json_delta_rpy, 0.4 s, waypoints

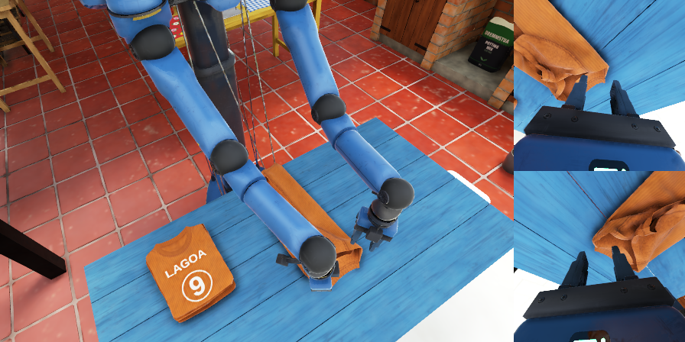R 701 -101 866, -2 17 -99, -84 54 11, 45. L 685 65 867, 0 -17 -98, 80 59 -10, 43. Base. Camera 863 -331 1676, -56 27 -79, 51 86 -7

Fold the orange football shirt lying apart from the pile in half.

{"right": {"position": {"x": -0.6, "y": 0.0, "z": -53.9}, "rotation": {"roll": 0.2, "pitch": -0.5, "yaw": -0.1}}, "left": {"position": {"x": 0.3, "y": 1.6, "z": -54.8}}}
